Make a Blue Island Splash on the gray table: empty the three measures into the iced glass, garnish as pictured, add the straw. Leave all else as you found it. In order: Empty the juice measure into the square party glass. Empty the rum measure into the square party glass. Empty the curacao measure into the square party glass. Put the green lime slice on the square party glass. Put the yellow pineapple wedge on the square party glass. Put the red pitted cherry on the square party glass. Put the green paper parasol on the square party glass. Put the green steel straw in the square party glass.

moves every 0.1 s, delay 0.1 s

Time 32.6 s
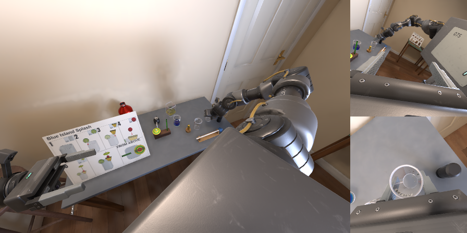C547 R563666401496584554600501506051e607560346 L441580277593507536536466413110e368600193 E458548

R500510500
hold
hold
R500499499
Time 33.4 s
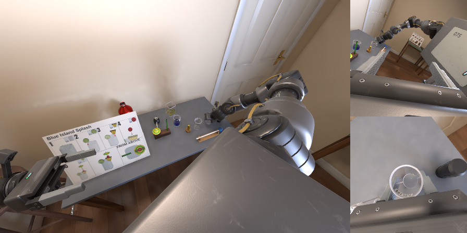C547 R564670401497584554600500506051e606562347 L441580277593507536536466413110e368600193 E458548

hold
hold
R500500499
hold
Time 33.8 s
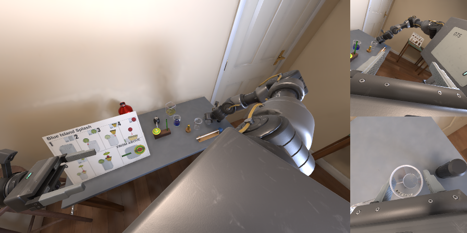C547 R564670401497584554600500506072e606562347 L441580277593507536536466413110e368600193 E458548

hold
R500491494500500500509
R501473483
R501458474
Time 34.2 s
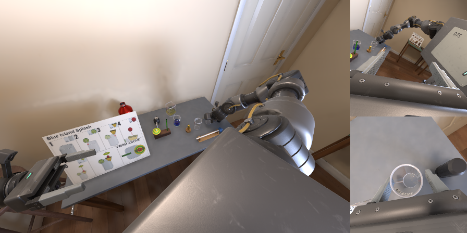C547 R564669400497584554600500506081e607561346 L441580277593507536536466413110e368600193 E458548

R502452469
R501460474e517473484
R500480487
hold
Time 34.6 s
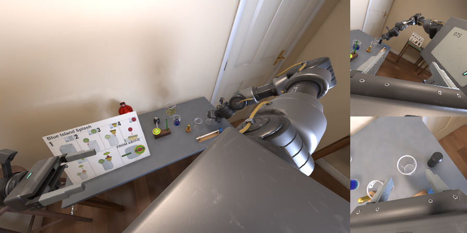C547 R565651389497584555600500506081e614548341 L441580277593507536536466413110e368600194 E458548

hold
R500500501
R490496499500498500500
R469489497500495500500
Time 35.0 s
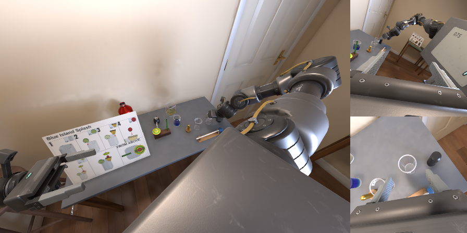C547 R564650388497584554600500506081e615547339 L441580277593507536536466413110e368600193 E458548

R451487496500492500500
R444489496500490500500
R443494496500490500500
R442498495500491500500
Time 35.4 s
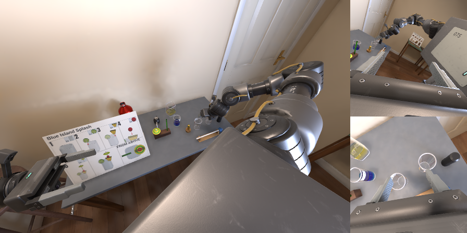C547 R544645386490584553598500519081e607556347 L441580277593507536536466413110e368600193 E458548

R444501495500491499500
R444504495500491500500
R443508495500490500500
R445513494500490500500e457524518
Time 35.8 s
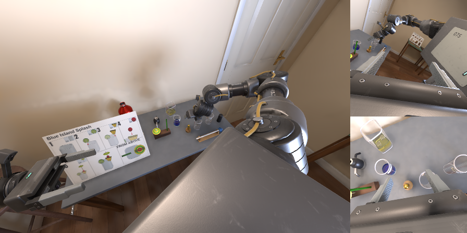C547 R523646384484584552595500530081e594566355 L441580277593507536536466413110e368600193 E458548

R455513495500492500500
R478507497
hold
hold
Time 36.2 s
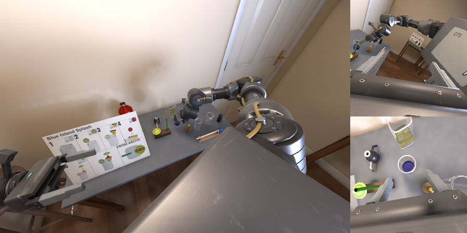C547 R506650382478584550592500540081e581574360 L441580277593507536536466413110e368600193 E458548

R501500500
R498508505
R493523513
R491533519500500500496
